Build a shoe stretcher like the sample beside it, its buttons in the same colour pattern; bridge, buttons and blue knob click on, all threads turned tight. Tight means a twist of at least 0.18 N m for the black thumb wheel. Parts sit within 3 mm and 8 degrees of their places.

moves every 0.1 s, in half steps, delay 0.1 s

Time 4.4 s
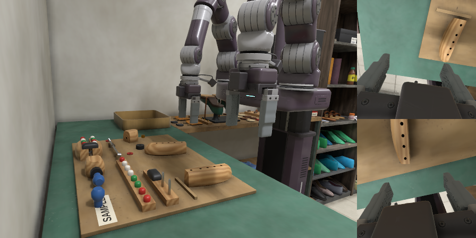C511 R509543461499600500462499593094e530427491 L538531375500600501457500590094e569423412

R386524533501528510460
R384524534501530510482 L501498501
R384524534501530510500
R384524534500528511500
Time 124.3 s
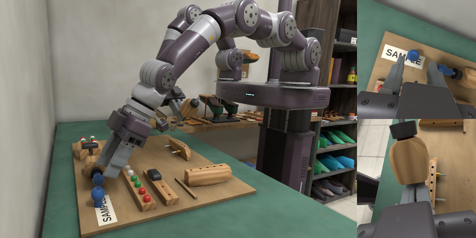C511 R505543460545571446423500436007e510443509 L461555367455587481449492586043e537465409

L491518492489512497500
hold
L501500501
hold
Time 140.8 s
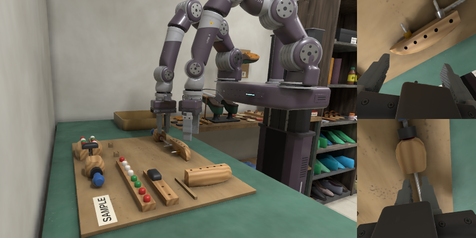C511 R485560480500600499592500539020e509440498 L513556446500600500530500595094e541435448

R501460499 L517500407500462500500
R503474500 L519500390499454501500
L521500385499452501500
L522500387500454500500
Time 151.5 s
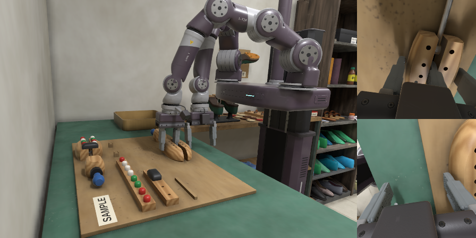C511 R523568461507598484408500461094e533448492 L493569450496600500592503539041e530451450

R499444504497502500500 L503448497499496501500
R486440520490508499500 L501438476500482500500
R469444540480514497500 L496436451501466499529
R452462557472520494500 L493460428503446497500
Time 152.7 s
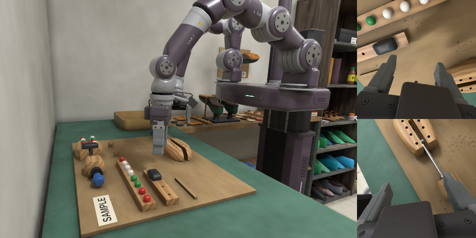C511 R498555489504577437400500494094e523445530 L488557409499600500500500600070e534448427

R500502503500502500500 L493516419501432499500
L496522442500452500500
L497520469499474501500
L500514489
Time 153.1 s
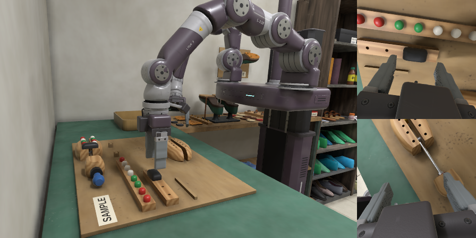C511 R497556490503577436400500495094e522447531 L486561395500600500459500591070e534457418

L500504500
hold
hold
L501520501
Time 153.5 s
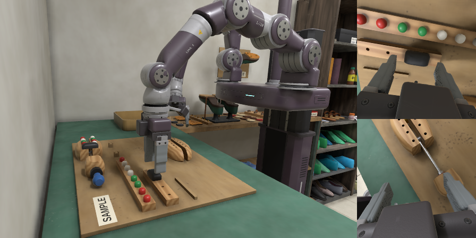C511 R497556490503577436400500495094e522447531 L486563394500600500457500590070e533459417

L500538503
L500534503
L501514501500500500460
L503502500500500500460
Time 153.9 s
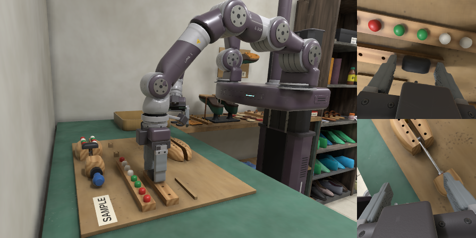C511 R497556490503577436400500495094e522447531 L485569394500600500457500590070e532464417

L503498500500500500460
L501498501500500500490
L501496501500500500490
L501486501500500500490
L504474507499496501500
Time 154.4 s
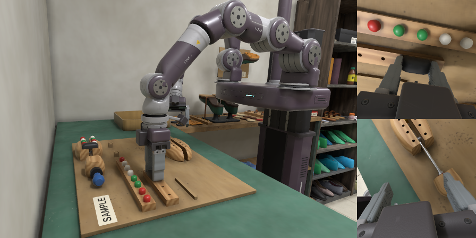C511 R497556490503577436400500495094e522447531 L485569394500600500457500590049e532464417

L507462538499478501500
L512456574500458500500
L514464596501444499500
L516476606503436500500
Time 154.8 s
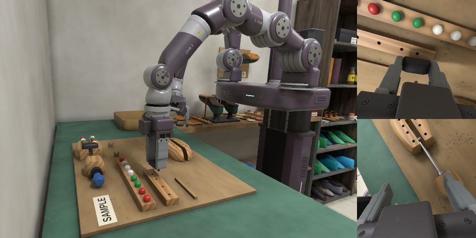C511 R497556490503577436400500495094e522447531 L486563399500600499448500585049e533455422

L516484609503430500500
L516484609503430500500
L517484610501430499500
L519484609501430499500
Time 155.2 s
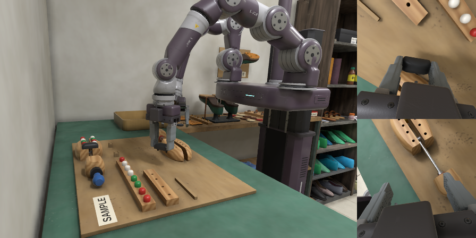C511 R497556490503577436400500495094e521447531 L489558424500600500411500546049e533447435

L517484610503428500500
L516484609501430501500
L516486606501432501500
L516490598503438500500
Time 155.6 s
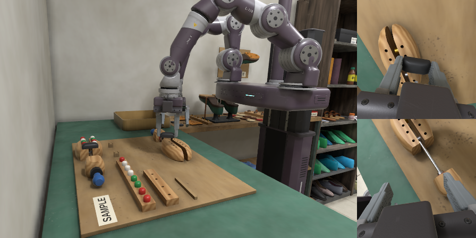C511 R497556490503577436400500495094e521447531 L492555447500600499400500497049e534441449

L513500572503456500500
L507508544501474499500
L504508518
hold
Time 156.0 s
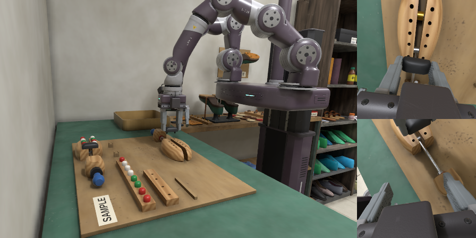C511 R497556491503577436400500495094e521448531 L495555463500600500407500464049e535441458

L503498500501500501500
R503498500
hold
hold
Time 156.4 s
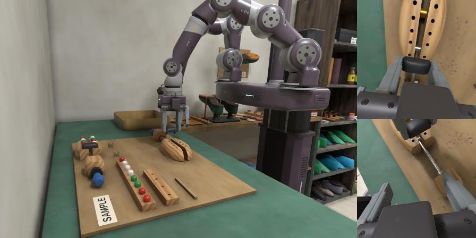C511 R497556490503577436400500495094e521448531 L495555463500600500407500463049e535441458

hold
L503498497
hold
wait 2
L503512497500496500500
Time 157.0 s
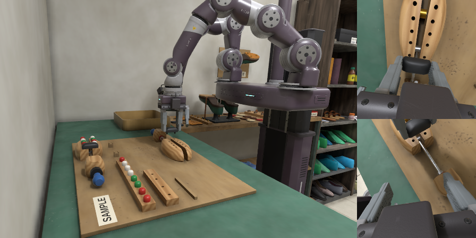C511 R497556490503577436400500495094e521448531 L495555463500600500407500463049e535441458

L501526496500494500500
L501526499
L500518500499498501500
L503516500
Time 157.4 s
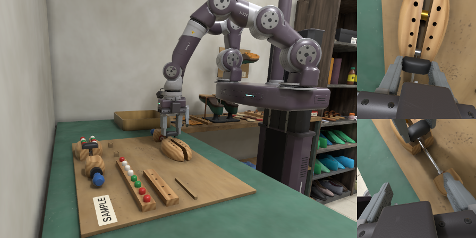C511 R497556490503577436400500495094e521448531 L495559463501600500408501461049e533444458

L503516500
L503516500
L501516499
L504520499
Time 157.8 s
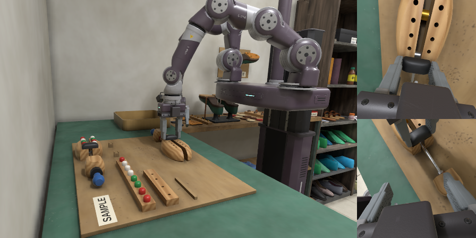C511 R497556490503577436400500495094e521447531 L495563463500600499408500460049e532446459

L504526499
hold
hold
L504516499
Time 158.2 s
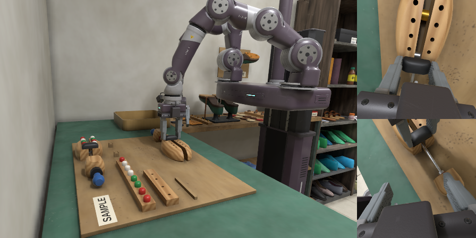C511 R498556491503577436400500495094e521448531 L495563463500600499408499460049e532447459

L504508499
L504500499
L504492499
hold
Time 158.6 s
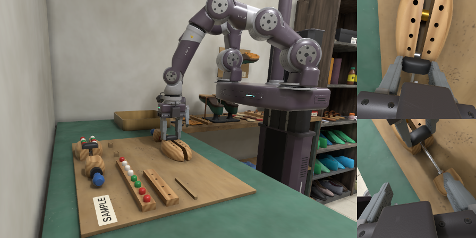C511 R497556491503577436400500495094e521448531 L495563463500600500408500460049e532446459

L503492500
L503494500500500500500
hold
hold
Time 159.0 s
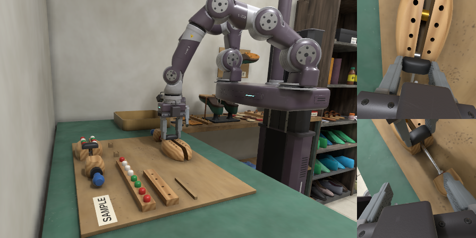C511 R497556490503577436400500495094e522447531 L495562463500600500408500460049e532446458

L501502499
L501506499500500500510
L503504500500500500507
hold
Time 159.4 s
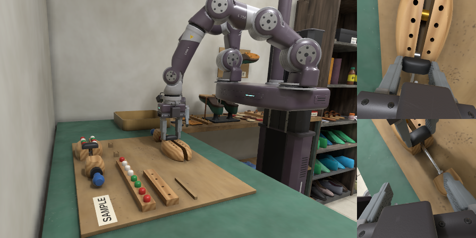C511 R497556490503577436400500495094e521447531 L495563463500600500408500460049e532446458

hold
L503498497
L503492497
L503484500
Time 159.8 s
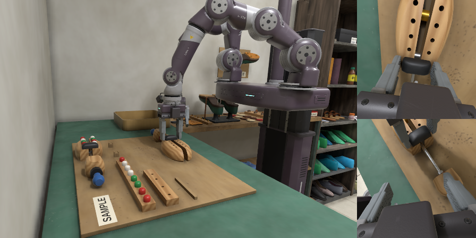C511 R497556490503577436400500495094e521448531 L495563463500600500408500460056e532447458

L503476500
L501468496500504500500
L489446477497522503500
L473430453496542504469
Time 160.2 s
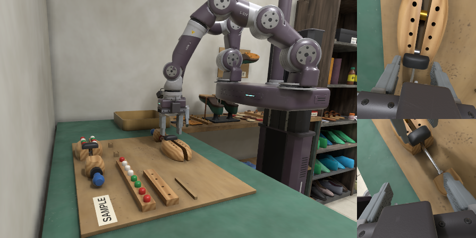C511 R497556490503577436400500495094e521448531 L494558462500600500407500463056e534443458

L457442429496560504500
L447468414494568506500
L443490407493570504500
L440494404492572506500
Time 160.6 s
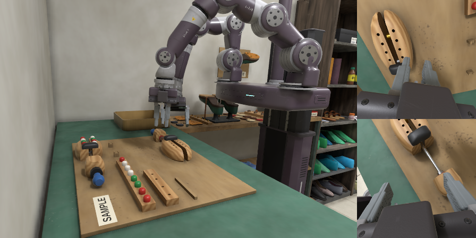C511 R497556490503577436400500495094e521448531 L486548449496600498400496500025e536439450

L440498404490572507500
L440500404489572506500
L443510407487570504500
L443522410487570504500
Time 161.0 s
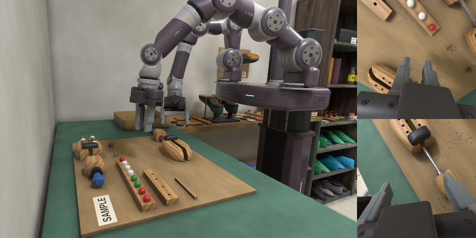C511 R497556490503577436400500495094e521447531 L471548427491599496417495556025e532446440

L453546425487568504500
L464566442487562504500
L480562466490542504500
L490544484493522504500
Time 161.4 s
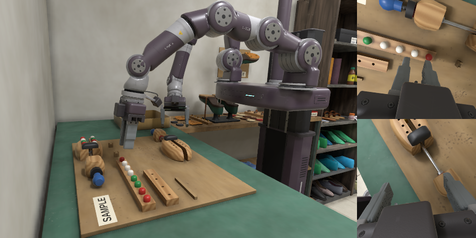C511 R497556490503577436400500495094e522447531 L462558412486599493451499587025e527461432

L497520497497508503500
L501506501
hold
hold
L500520500
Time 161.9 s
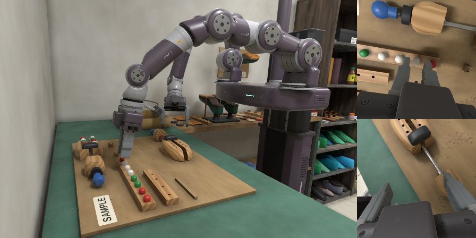C511 R497556490503577436400500495094e522447531 L461562411484599493457500590025e526466431

L497538500
L500534500
L500514500500500500475
L503502500
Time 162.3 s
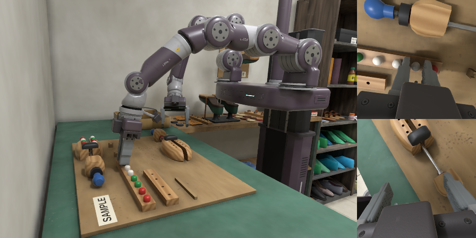C511 R497556490503577436400500495094e522447531 L461568411485599493457500590025e525472430

hold
L503500500
L503498500
L503488500
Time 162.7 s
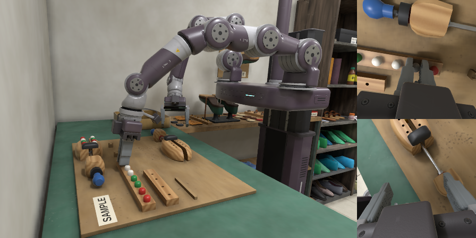C511 R497556490503577436400500495094e522447531 L461568411485599493457500590014e525472430

L504476504500498500500
L520462523501478499500
L540456545503458497500
L550464558504442496500
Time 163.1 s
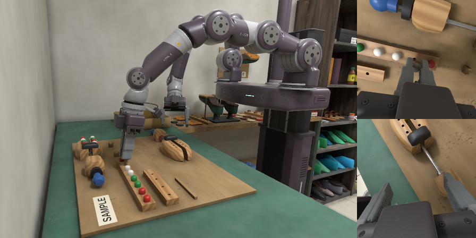C511 R497556490503577436400500495094e522447531 L463563414486599492448500585014e526467432

L554476565504432496500
L553482566504428496500
L555484566503428497500
L555484566501428496500
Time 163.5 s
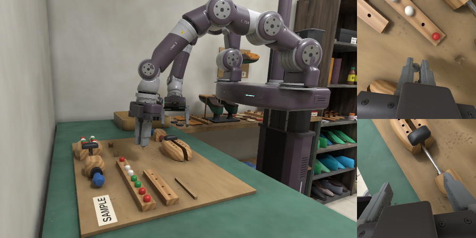C511 R497556490503577436400500495094e521447531 L473558428493599489414499551014e528455440

L555484566500428497500
L555484566499430499500
L555484566499430499500
L554488562496432499500
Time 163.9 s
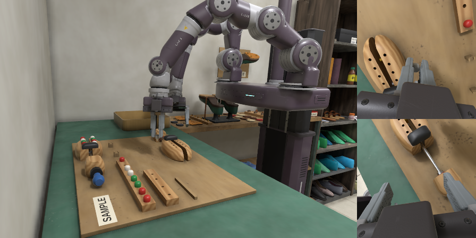C511 R497556490503577436400500495094e521447531 L483555440499599486400500508014e531447449

L551492559496436499500
L538500544497454500500
L524506527497474500500
L511506511500488500500
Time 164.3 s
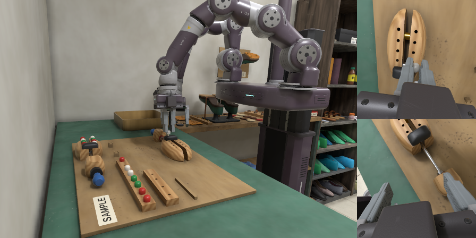C511 R497556491503577436400500495094e521448531 L493554452506598484407500464014e534443457

hold
hold
L503500500
hold
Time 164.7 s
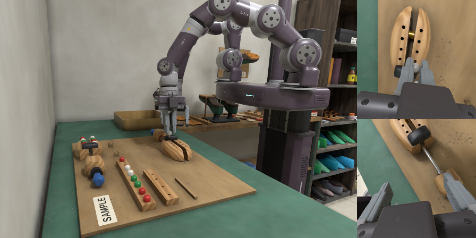C511 R497556490503577436400500495094e521448531 L494555453507599484408500460014e534444458

L503512500
L503522500
L501522499
L500516500
